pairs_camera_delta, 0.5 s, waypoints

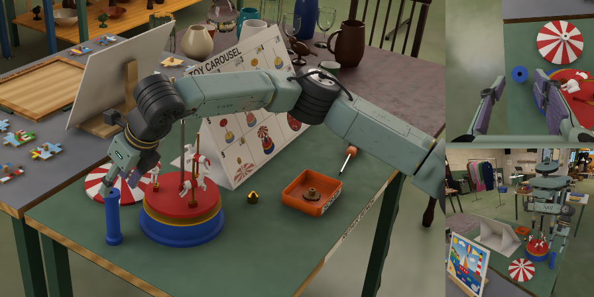R -204 66 1170, -40 59 70, 62 -39 68, 52. Base. Camera 835, 4 -85 -52

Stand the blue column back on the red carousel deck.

position x=-14 y=+20 z=+25 rotation rx=+0.0 ry=-0.3 rz=+0.3 | base forward=+0 left=+0 turn_left=+0.0
